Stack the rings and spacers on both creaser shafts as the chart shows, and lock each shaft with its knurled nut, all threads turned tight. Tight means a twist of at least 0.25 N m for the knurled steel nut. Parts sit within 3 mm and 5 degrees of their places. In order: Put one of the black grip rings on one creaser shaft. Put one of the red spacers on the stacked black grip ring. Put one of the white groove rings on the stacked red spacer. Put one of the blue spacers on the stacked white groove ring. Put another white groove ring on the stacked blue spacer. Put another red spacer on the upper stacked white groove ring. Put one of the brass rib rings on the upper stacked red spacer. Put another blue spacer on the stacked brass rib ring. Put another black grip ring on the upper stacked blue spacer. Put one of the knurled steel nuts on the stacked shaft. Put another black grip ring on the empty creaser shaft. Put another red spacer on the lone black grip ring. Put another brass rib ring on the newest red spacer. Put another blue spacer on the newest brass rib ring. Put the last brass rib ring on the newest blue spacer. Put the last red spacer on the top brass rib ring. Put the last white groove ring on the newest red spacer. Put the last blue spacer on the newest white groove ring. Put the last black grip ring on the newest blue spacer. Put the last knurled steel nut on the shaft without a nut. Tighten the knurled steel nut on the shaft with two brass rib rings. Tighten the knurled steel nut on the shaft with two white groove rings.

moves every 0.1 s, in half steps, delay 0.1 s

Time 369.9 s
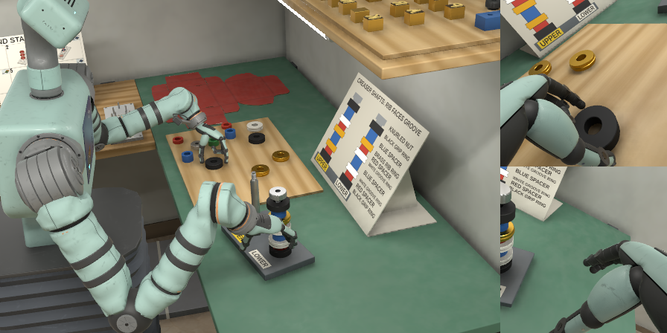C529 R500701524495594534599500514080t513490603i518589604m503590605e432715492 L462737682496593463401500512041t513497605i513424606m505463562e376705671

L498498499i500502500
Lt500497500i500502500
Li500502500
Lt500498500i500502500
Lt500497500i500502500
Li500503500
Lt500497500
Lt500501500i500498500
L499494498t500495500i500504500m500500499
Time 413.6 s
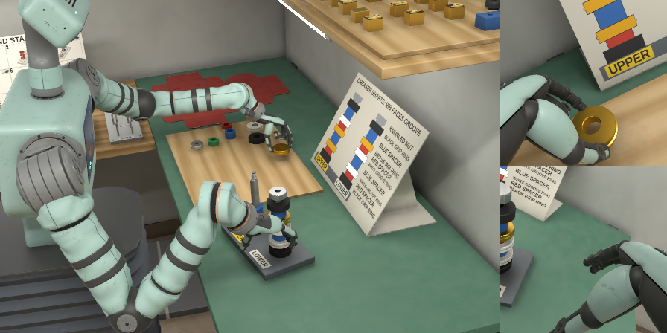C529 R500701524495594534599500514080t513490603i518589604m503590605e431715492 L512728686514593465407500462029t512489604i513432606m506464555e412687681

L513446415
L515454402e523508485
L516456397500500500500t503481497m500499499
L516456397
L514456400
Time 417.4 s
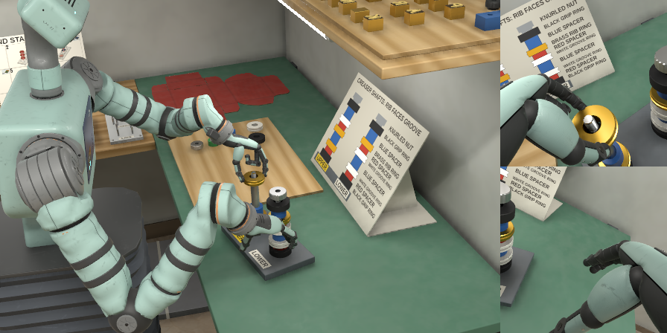C529 R500701524495594534599500514080t513490603i518589604m503590605e431715492 L493702593514593465407500462029t513489604i513432606m506463553e433693659

L498568499
L496550501
L496528501
L498512499
hold
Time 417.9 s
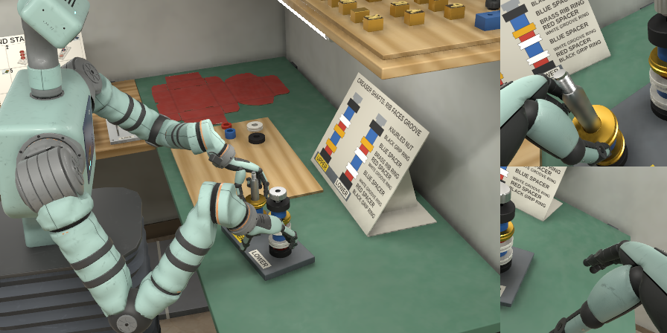C529 R500701524495594534599500514080t513490603i518589604m503590605e431715492 L493717593514593465407499462029t513489604i513432606m506463553e426699660

hold
hold
L498498501t501491499i500510499
Lt500501500i500501500
Li500499500
Lt500501500i500498500
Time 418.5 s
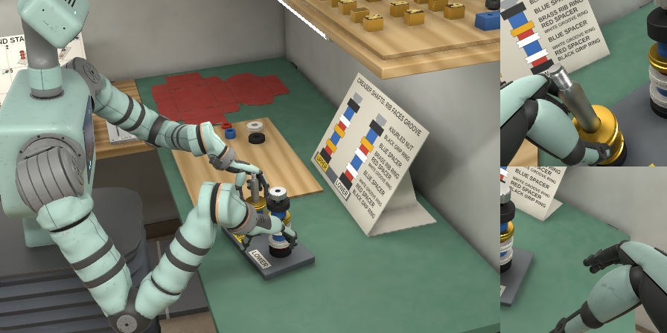C529 R500701523495594534599500514080t513490603i518589604m503590605e431715492 L493718593514593465407500462031t513490604i513431606m506463553e425699660

Lt500502500i500498500
L498492501t500502500i500498500
L496480501t500506500i500494500m500501503
L496462501i500496500m500500505
L497434503m500500506e525480501
L496410507m500500505e536468502
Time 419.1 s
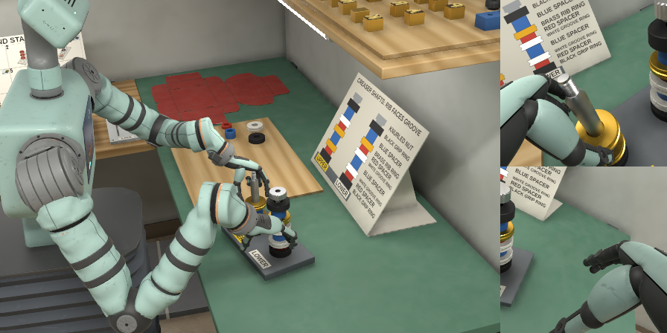C529 R500701524495594534599500514080t513490603i518589604m503590605e431715492 L493714593514592465407499462039t513496604i513425606m506463555e427698660

L494398516m500500504e539462505
L494398529500498500500m500500503e536454515
L491414555500494500500e515454535
L488432579500492500500
L484446594500490500500
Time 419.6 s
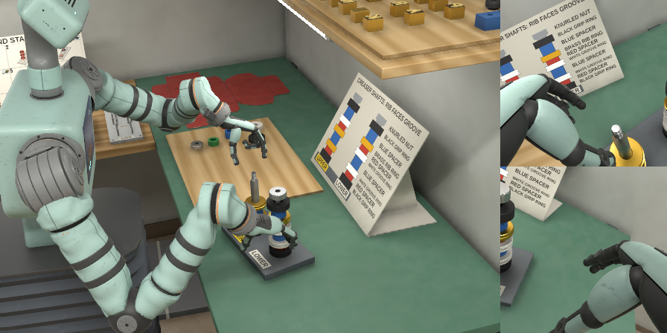C529 R500702523495594534599500514080t513490603i518589604m503590605e431715492 L491689601515592465408499460041t513498604i513425606m506463562e434687664

L483452599500488500500e460464564
L486456600501488502500e454468557
L486462600502488501500e447472553
L484472603502488499500e438484545
L483480605502488499500e432496537
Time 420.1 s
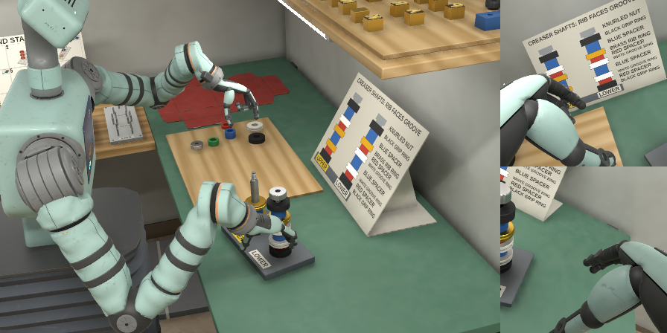C529 R500701524495594534599500514080t513490603i518589604m503590605e431715492 L488676628518592466413499451041t513498604i513425606m506463562e423677682

L481492606500488500500e432508524
L481504606500488500500e433522513
L482520603502488501500e437532504
L484530603502488501500e442540494
L483540599502488499500e445546485
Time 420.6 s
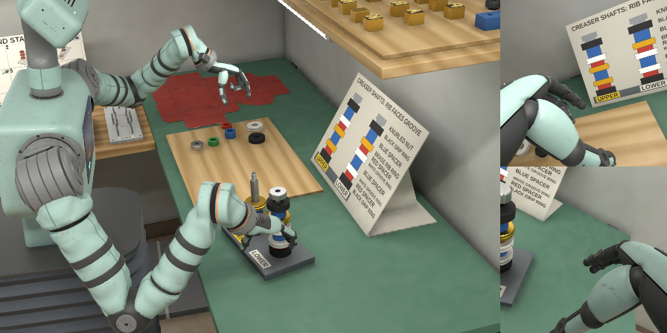C529 R499701524495594534599500514080t513490603i518589604m503590605e431715492 L483676658522592468419499442041t513498604i513425606m506463562e403681688

L480548595502488499500e452548479
L480550595502488501500e459544474
L481552593502486501500e467538474
L481554593502486499500e472532477
L481554593502488499500e478528481
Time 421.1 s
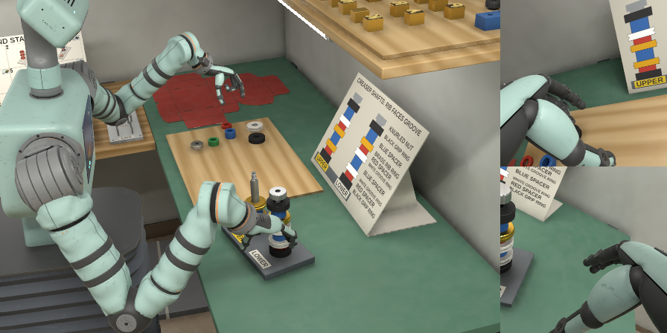C529 R500701524495594534599500514080t513490603i518589604m503590605e431715492 L479688686525592471425499433041t513498604i513425606m506463562e391692683

L481554593502488501500e485522484
L481554593502488501500e492516486
L483552592502488499500
L481554591502488501500
L481554591502486501500
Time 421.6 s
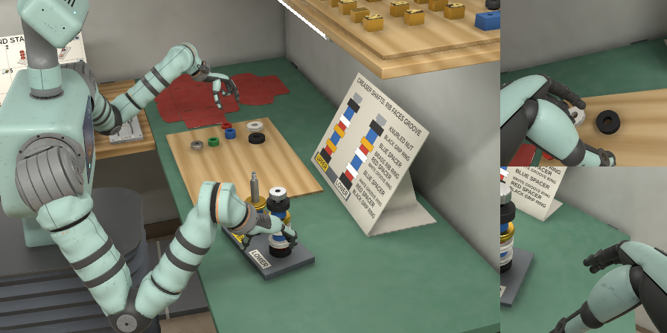C529 R500701524495594534599500514080t513490603i518589604m503590605e431715492 L474703712528592474433500426041t513498604i513425606m506463562e386697679

L481554593502486499500
L483554592502488501500
L482554589502488501500
L483558576502490501500
L486560560502492501500
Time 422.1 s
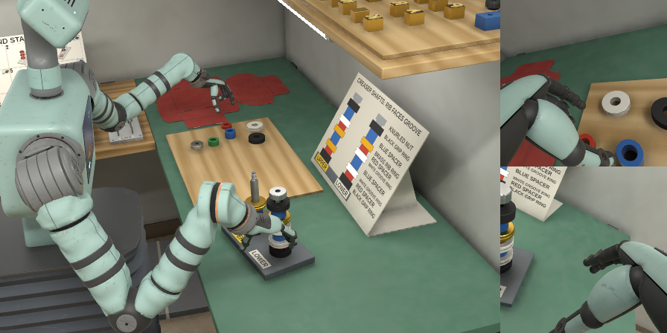C529 R500701524495594534599500514080t513490603i518589604m503590605e431715492 L469718739531592477442500419041t513498604i513425606m506463562e390695681

L493552533
L497540511
L500520500
L499506496500498500500
hold
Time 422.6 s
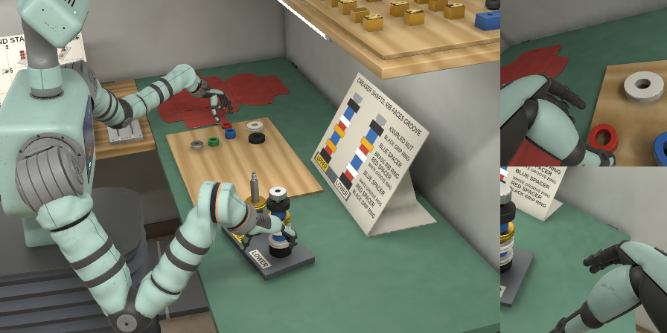C529 R500701524495594534599500514080t513490603i518589604m503590605e431715492 L468730748531593479444500417041t513498604i513425606m506463562e394693682

hold
hold
hold
L499494496
hold
hold
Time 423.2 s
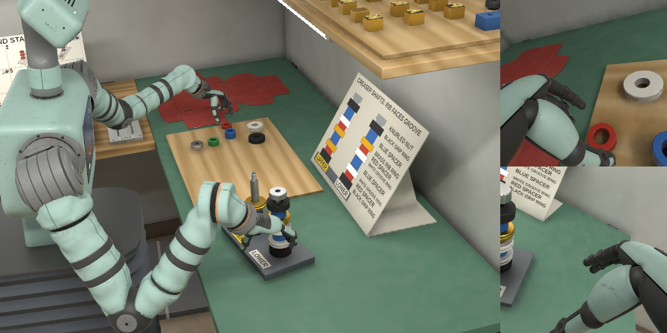C529 R500701524495594534599500514080t513490603i518589604m503590605e431715492 L468730748531593479445500416041t513498604i513425606m506463562e394694681

L501504498t500497500i500501500
L501514498t500495500i500503500
L501520496t500495500
L501520496t500495500i500503500
L499518498t500496500i500504500
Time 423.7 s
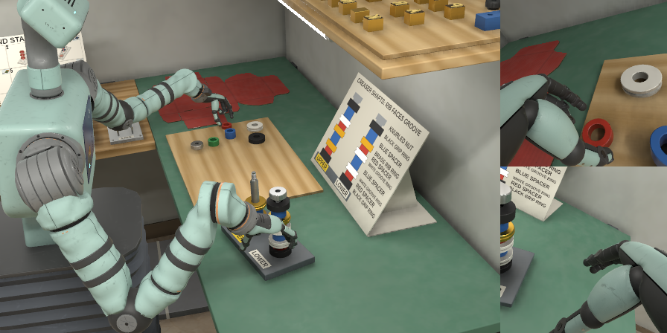C529 R500701524495594534599500514080t513490603i518589604m503590605e431715492 L468734747531593479445500417035t513493604i513427606m506463562e395694681

L499512498t500496500
L499506496t500496500i500504500
Lt500496500i500504500
L498496499t500496500i500505500
Lt500496500i500505500
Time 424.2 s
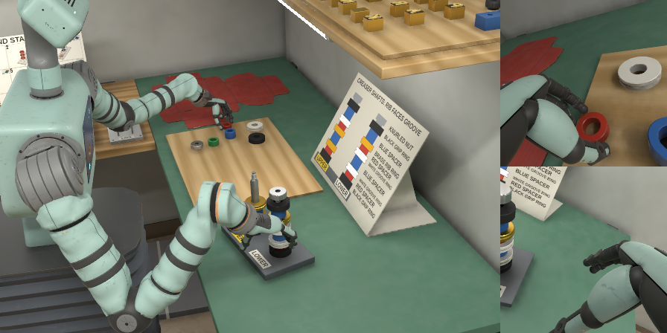C529 R500701524495594534599500514080t513490603i518589604m503590605e431715492 L469737747531593479445500417027t513487604i513433606m506463562e395695680

Lt500496500i500505500
L499494498t500496500i500506500
Lt500496500i500506500
L499494498t500498500i500504499
L498492499t501493499i501508498m500500499
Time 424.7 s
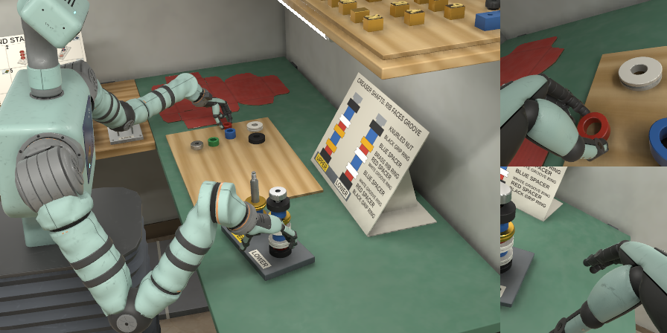C529 R500701524495594534599500514080t513490603i518589604m503590605e431715492 L469737747531593479445500417020t513484605i513439606m506463562e395695680

Lt501487498i502512497m500500497
L499494496t501486497i502513497
L499492496t501485497i501514497m500500497
L499480498m500500497
L499464496
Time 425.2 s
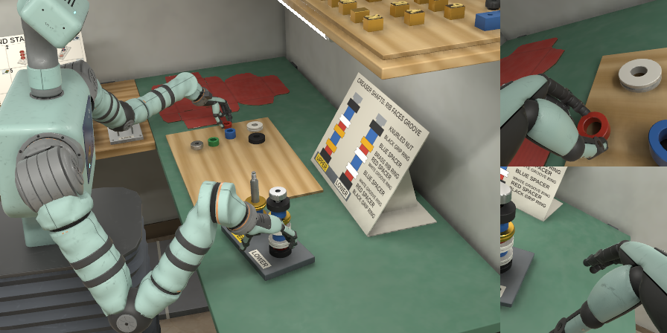C529 R500701524495594534599500514080t513490603i518589604m503590605e431715492 L469736747531593479445500417019t513483604i513440605m506463558e395695680

L503448482500502500500m500500497
L510438464500504500500e490508495
L521446436500508500500
L530460412500512500500t500486497m500500498
L534468403500512500500
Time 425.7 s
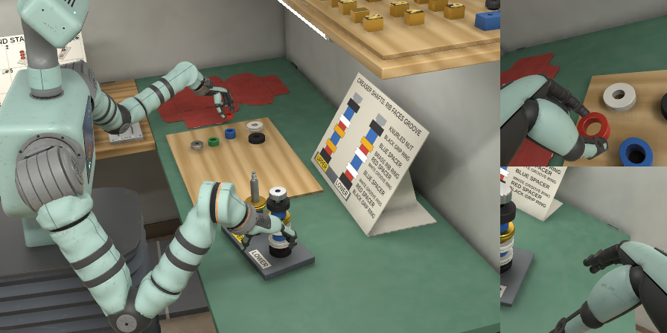C529 R500701524495594534599500514080t513490603i518589604m503590605e431715492 L472723737530593478441500419019t513483605i512441605m506463555e392696679

L535472400500512500500
L535472398498514499500
L537472398498514499500
L537472398500514500500e519516478
L537470398500514500500e525514478
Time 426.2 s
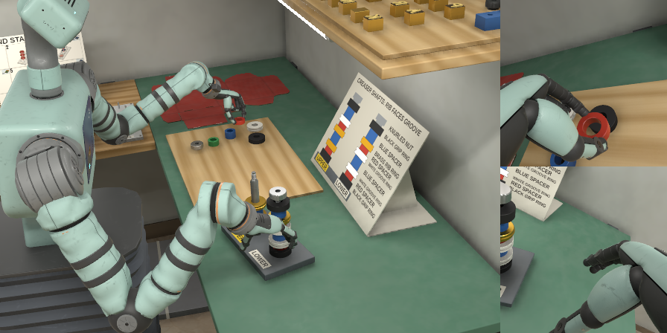C529 R500701524495594534599500514080t513490603i518589604m503590605e431715492 L482716709527593475433500426019t513483605i512440605m506463554e392702674

L536470396498514501500e528512481
L534472396498514501500e530510481
L530472397498514499500
L528470396498514499500
L522470396498514501500
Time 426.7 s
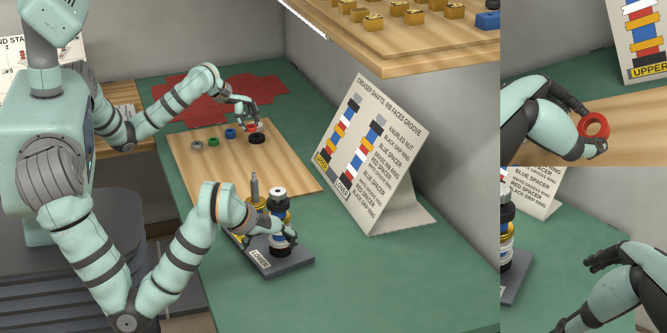C529 R500701524495594534599500514080t513490603i518589604m503590605e431715492 L492709681524593472424500435019t513483605i512440605m506463554e399705668

L517470395500514500500
L515470394500514500500
L511472395498512501500e540508467
L504472394498512501500
L500470394500514500500
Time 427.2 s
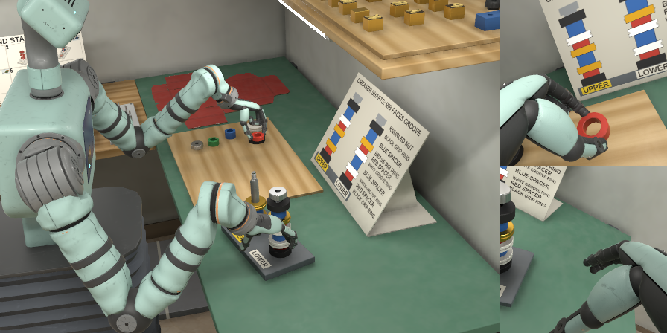C529 R500701524495594534599500514080t513490603i518589604m503590605e431715492 L496701651520593469417500445019t513483605i512440605m506463554e409707661

L496470393500514500500
L492472394498514501500
L486472396498514501500
L482472397498512501500
L480474402498512501500
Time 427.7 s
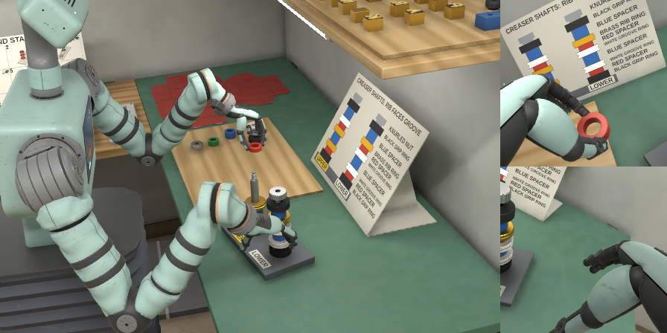C529 R500701524495594534599500514080t513490603i518589604m503590605e431715492 L494694622516593467410500456019t513483605i512440605m506463554e419708651

L478476413500512500500e529502443
L483480434500510500500e520502455
L487486456e514494483
L492492479498502501500e509494502
hold
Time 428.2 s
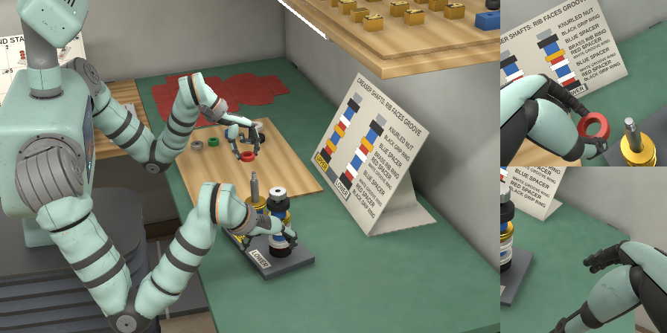C529 R500701523495594534599500514080t513490603i518589604m503590605e431715492 L490690602514593466407500463019t513483605i512440605m506463554e426708639

hold
hold
hold
hold
L496498501
L497498503
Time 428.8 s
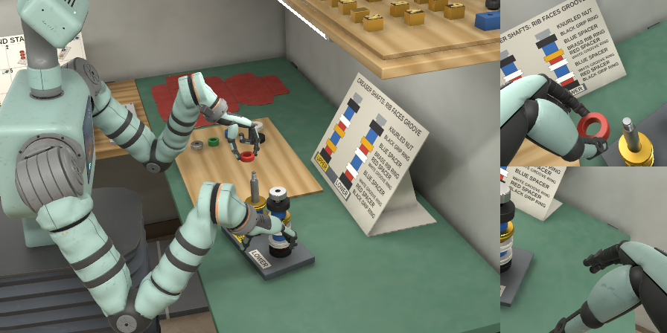C529 R500701523495594534599500514080t513490603i518589604m503590605e431715492 L490690603513593465407500463019t513483605i512440605m506463554e427707639

hold
hold
hold
L502496487t499486497m500499499
L507496473e515490500
L511500459498500499500e518490499
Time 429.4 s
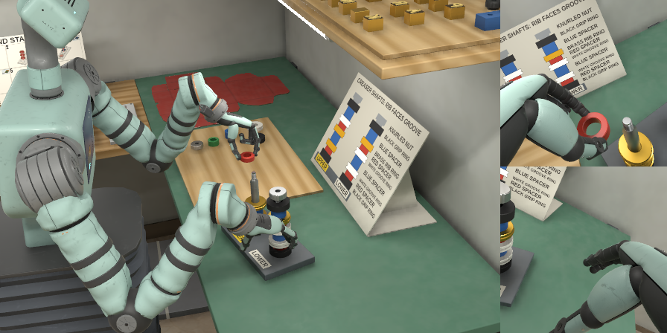C529 R500701524495594534599500514080t513490603i518589604m503590605e431715492 L490690602513593465407500463019t512483604i512440605m506463553e427707639

L514508456
L510524470
L502538487
L498546499
L497550503
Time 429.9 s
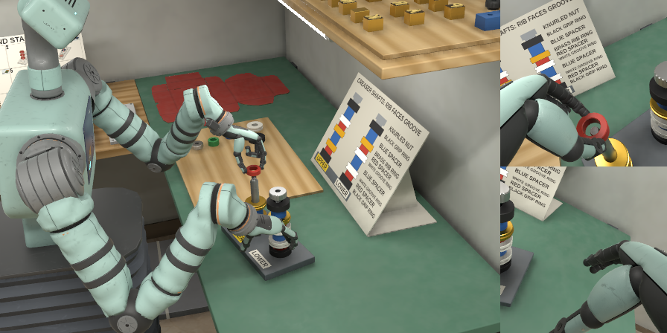C529 R500702523495594534599500514080t513490603i518589604m503590605e431715492 L493696593514592464407500463019t511483604i512440605m506462553e428707639

L497560503
L498566501
L498552501
L496532501t502486497
L497514503
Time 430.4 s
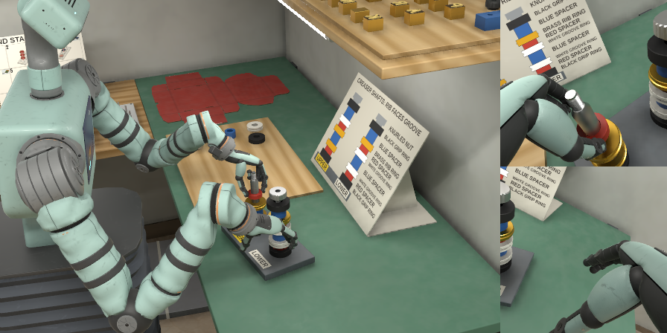C529 R500701523495594534599500514080t513490603i518589604m503590605e431715492 L493712593514592464407500463019t511483604i512440606m506462553e419710645

L498502501
L498498501
hold
Lt501489498i502511498
Lt500496499i500504499
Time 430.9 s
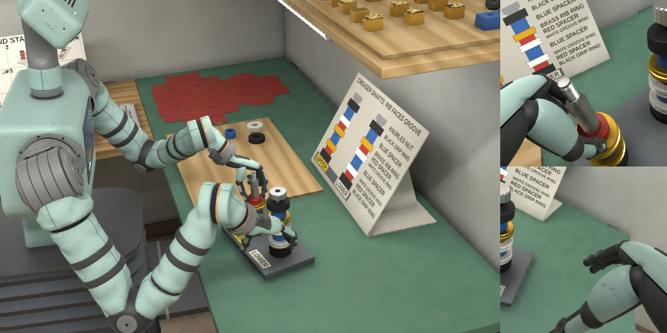C529 R500701523495594534599500514080t513490603i518589604m503590605e431715492 L493714593514592464407500463019t512482604i512440606m506462553e418710646

L498498501t500501500i500499500
Lt500501500i500499500
Lt500502500i500498500
L498496501t500502500i500498500
L497494503t500505500i500494500m500500501
L493490512t500510500i500490500m500501505
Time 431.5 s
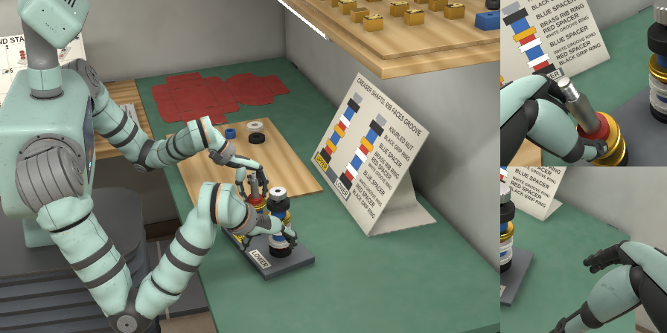C529 R500701523495594534599500514080t513490603i518589604m503590605e431715492 L493714593514592464407500463023t512485604i512437606m506462553e418710646

L488486529t500514500i500486500
L478482554t500513500i500487500m500500505e479492542
L474480581500496500500t501509500m499500505e467488558
L478486596500488500500t501504500
L484498601500478500500m500501503
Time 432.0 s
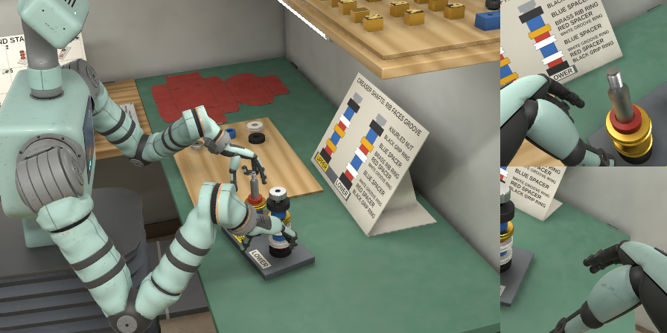C529 R500701523495594534599500514080t513490603i518589604m503590605e431715492 L489711605514592464408500462047t512501605i512420606m506463559e413709655

L489504603500474500500
L491506605501474502500m500500501
L491508603502474501500
L489508603502474499500
L489508603502474499500
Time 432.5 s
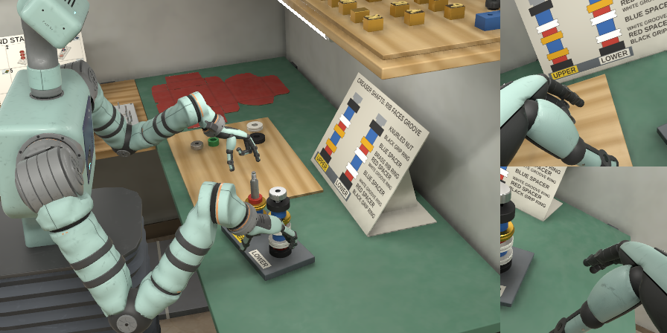C529 R500701524495594534599500514080t513490603i518589604m503590605e431715492 L487712634522592468419499442048t513502605i512419606m505463562e399707666

L491506603502474499500e465482529
L491506605502472499500
L491508603500472500500
L491508603500474500500
L491506603502474501500
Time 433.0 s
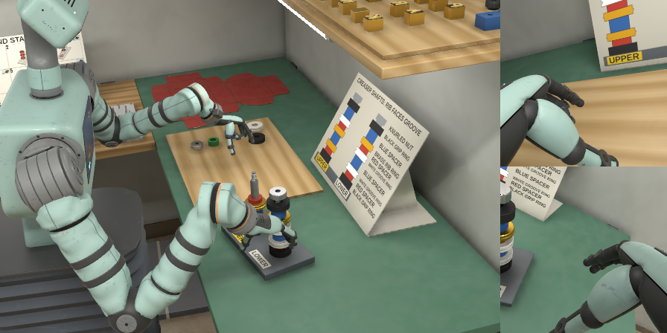C529 R500701524495594534599500514080t513490603i518589604m503590605e431715492 L484715664529592474436499423048t513502605i512419606m505463562e389702673

L491506603502474501500
L492506602502474499500
L494508602502474499500
L496508601502474499500
L501506602502474499500e517484514
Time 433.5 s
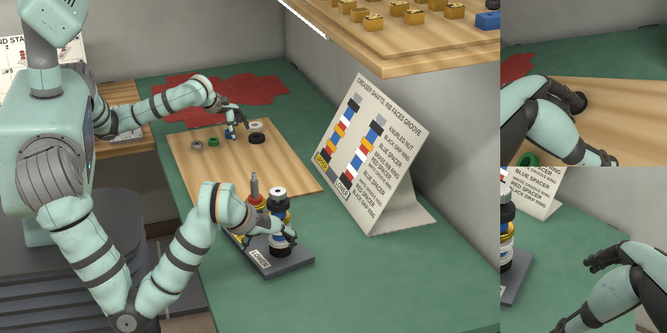C529 R500701524495594534599500514080t513490603i518589604m503590605e431715492 L483718694534592482456499410048t513502605i512419606m505463562e386699677

L506506600502472501500e529482514
L515506600502472501500e541482513
L522506598502474499500
L526506597502474499500
L528506594504474499500
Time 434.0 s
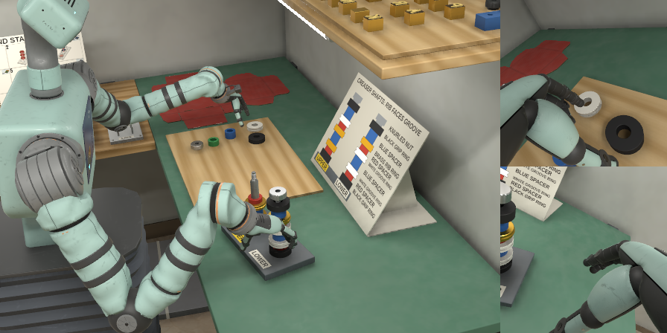C529 R500701524495594534599500514080t513490603i518589604m503590605e431715492 L486721723537593491480499402048t513502605i512419606m505463562e395694681

L524516576504480499500
L518526555502486501500
L511528530502492501500
L505526509
L499514498
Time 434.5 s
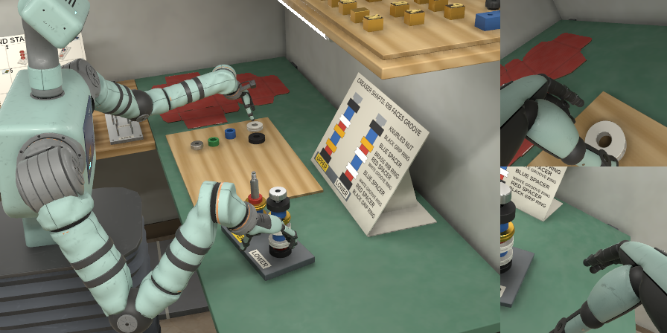C529 R500701524495594534599500514080t513490603i518589604m503590605e431715492 L492727743537593498497500400048t513502605i512419606m505463562e410688682

L499502496
hold
hold
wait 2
L499494496
L500494494
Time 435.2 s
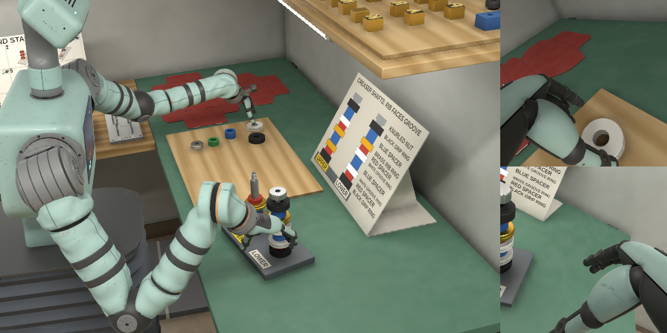C529 R500701524495594534599500514080t513490603i518589604m503590605e431715492 L492729743537593499497500400048t513502605i512419606m505463562e410688681

hold
hold
hold
L498508499t500496500i501503500
L498520499
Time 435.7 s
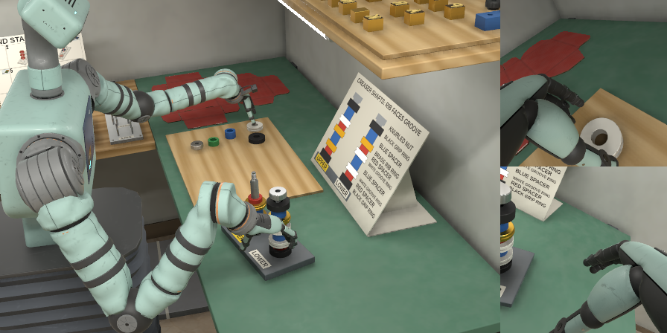C529 R500701524495594534599500514080t513490603i518589604m503590605e431715492 L492730742537593499497500400048t513502605i512420606m505463562e410688681

L499524498t500496500i500503500
L499524498t500496500i500503500
L498516499
L498508499t500497500i500503500
Lt500497500i500503500
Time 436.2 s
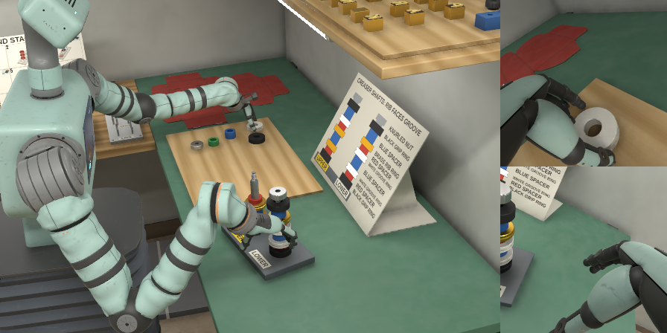C529 R500701524495594534599500514080t513490603i518589604m503590605e431715492 L492736742537593499497500400039t513496605i513425606m505463562e412689680

Lt500497500
Lt500497500i500503500
Lt500497500i500503500
Lt500497500
Lt500501500i500499500
Lt500495500i500505500m500500499
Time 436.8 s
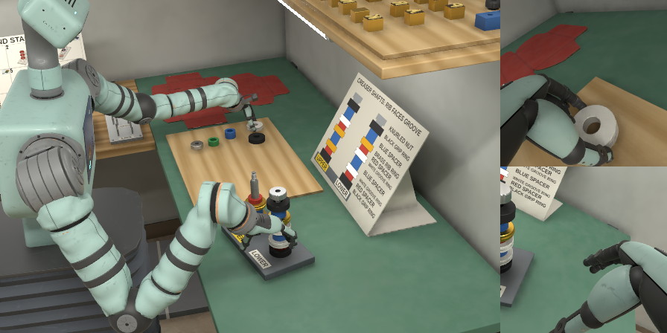C529 R500701524495594534599500514080t513490603i518589604m503590605e431715492 L492737742537593499497500400034t513493605i513428606m505463562e412689679

Lt501488499i501512499m500500497
Lt501484498i501516498
L499494498m500500497
L499480496t501482498i501517498m500500497
L498464494
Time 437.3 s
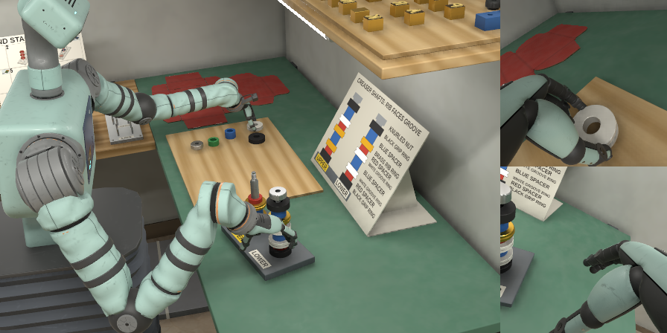C529 R500701524495594534599500514080t513490603i518589604m503590605e431715492 L492737742537593499497500400031t513491604i513430605m505463559e412689679

L502446485m500500497
L507434469499504498500e488496508
L514444442500514500500
L522460419500520500500m500500498
L528468404500522500500
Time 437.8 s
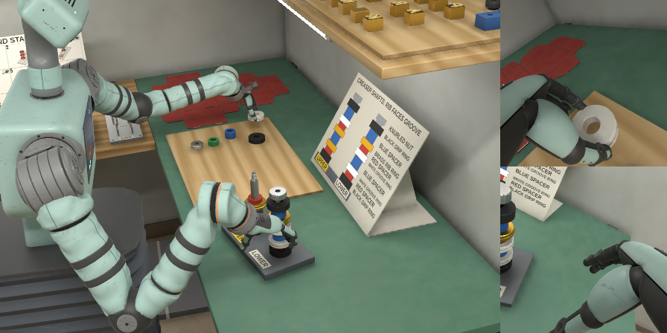C529 R500701524495594534599500514080t513490603i518589604m503590605e431715492 L494724735537593497492500400031t513490605i513430605m505463556e408690681

L530470397500524500500
L530470397498524501500m500499498
L530472397498524501500e511510486
L528470398500524500500
L528470398498526499500
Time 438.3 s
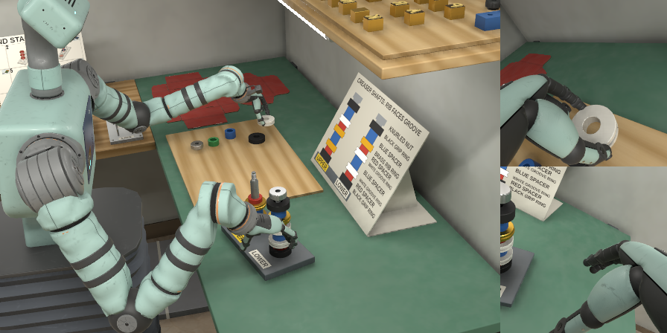C529 R500701524495594534599500514080t513490603i518589604m503590605e431715492 L503716708536593490471501404032t513490605i513430605m505462553e408695676

L528470398498526499500
L528472396500524500500
L523470395500524500500
L518470397498524501500e527502479
L511468397498524501500e525502480
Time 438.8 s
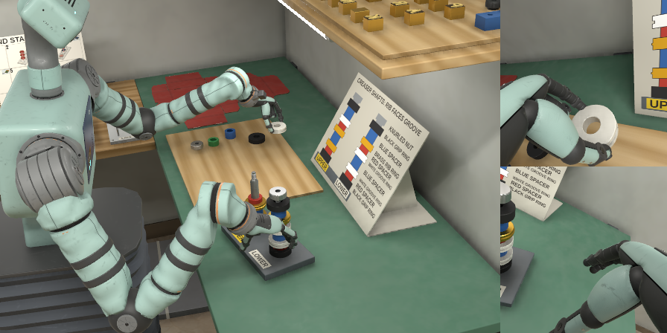C529 R500701524495594534599500514080t513490603i518589604m503590605e431715492 L510709679532593482450501414032t513490605i513430605m505462552e415698670

L503468397500524500500e524506476
L494468395500524500500e524508474
L489470397498524501500
L482470397498524501500
L475470399498524501500
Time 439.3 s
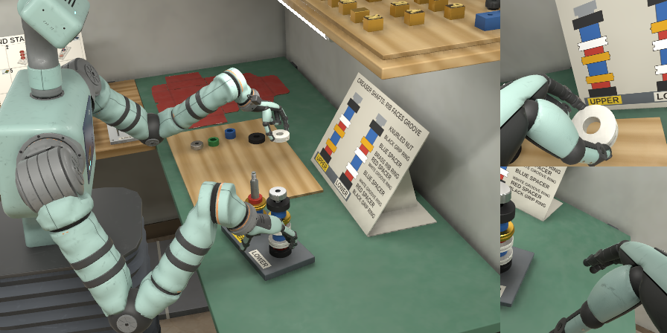C529 R500701524495594534599500514080t513490603i518589604m503590605e431715492 L510701650527593475431501427032t513490605i513430605m505462552e421699663

L467472401498524501500
L461472403500524500500
L454472407500524500500
L448472409498524501500e512508469
L446474416498524501500
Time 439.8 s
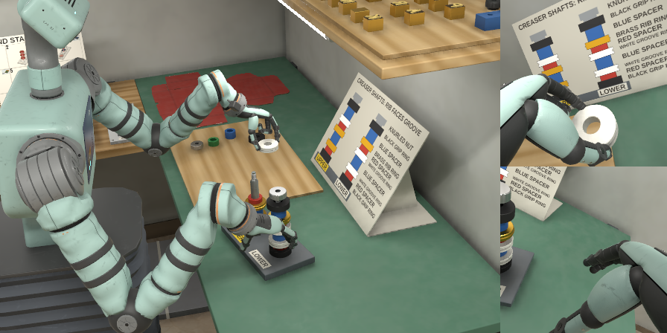C529 R500701524495594534599500514080t513490603i518589604m503590605e431715492 L501694623521593470417501445032t513490605i513430605m505462552e425703654

L448478428499522502500
L458484448499516502500
L470488467500510500500
L485494484
L494496495
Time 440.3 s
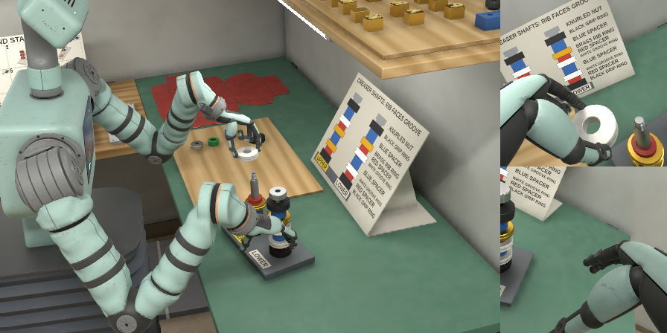C529 R500701523495594534599500514080t513490603i518589604m503590605e431715492 L489689605516593466409501460032t513490605i513430605m505462552e427705647

L498498501499500502500
hold
hold
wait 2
L496496501
L497498503
